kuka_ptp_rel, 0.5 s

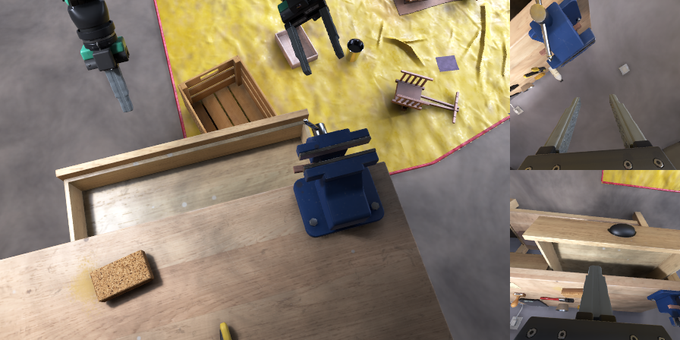R joints -11 -40 120 -9 -47 15, 194 -188 235, 56 0 -83, 0 100 0, 0. L joints -2 -38 107 6 21 -35, 288 199 387, 100 0 0, 0 88 48, 52. Torso joints 567. Base. Camera 663 -9 1010, -31 6 -95, 25 97 -2

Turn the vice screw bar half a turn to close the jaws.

R: PTP_REL {A1 -0.16, A2 0.49, A3 -2.16, A4 -0.36, A5 1.62, A6 0.56}
L: PTP_REL {A1 -0.22, A2 0.74, A3 -2.36, A4 0.20, A5 1.62, A6 -0.12}
SET_torso({t1 -44.2})
